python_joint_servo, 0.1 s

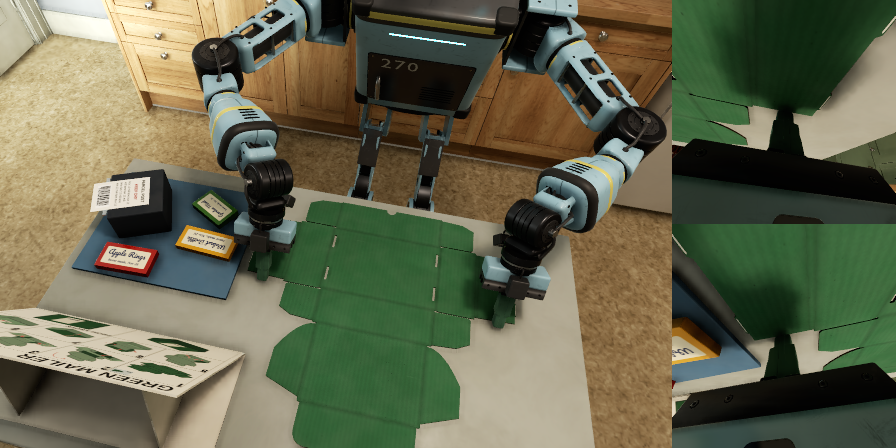R joints 110 36 -92 77 68 -66 47, 687 -246 905, 44 0 -90, 1 100 0, 0. L joints 107 36 -87 80 61 -65 49, 689 228 906, 50 -1 -86, 1 100 0, 0. Torso joints 418. Base. Camera 1117 -37 1714, -58 -9 -81, -20 98 3
right.servo_j([1.927, 0.629, -1.602, 1.345, 1.192, -1.145, 0.819])
right.gripper.move(0.000)
left.servo_j([1.860, 0.628, -1.517, 1.400, 1.064, -1.138, 0.857])
left.gripper.move(0.000)
torso.move(0.418)
base.move(0.000, 0.000, 0.000)

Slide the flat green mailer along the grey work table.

right.servo_j([1.930, 0.698, -1.591, 1.492, 1.240, -1.252, 0.865])
left.servo_j([1.855, 0.699, -1.506, 1.561, 1.099, -1.240, 0.912])
